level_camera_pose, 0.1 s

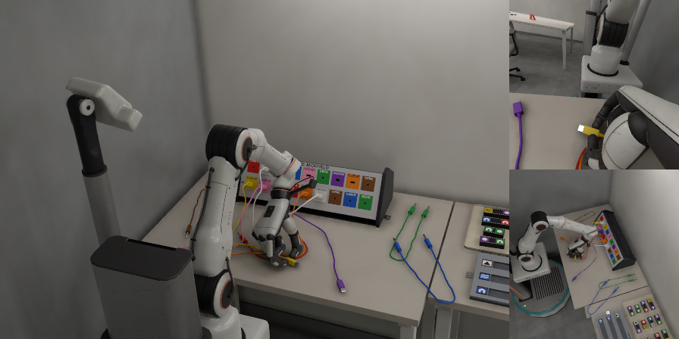R 22 1178 1487, 29 91 -28, -70 1 -72, 2, tips 25 49 154, 26 82 157, 9 62 92, -14 58 82, -30 59 74. Base. Camera 1178, -3 50 87, 100 7 0
R505794622529591472430501428002t500500500i500500500m500500500r500500500l500500500 B500500500

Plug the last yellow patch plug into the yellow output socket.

R506793622529591472430500428000t501516493i503484491m500501498r499502498l500501498
